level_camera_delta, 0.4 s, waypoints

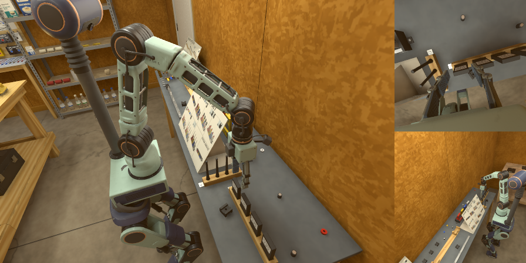R 104 607 499, 0 100 0, 27 0 -96, 66. Base. Camera 1590, -5 61 79, 100 9 0

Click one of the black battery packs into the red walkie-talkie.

R495531499500499500500 B500500500
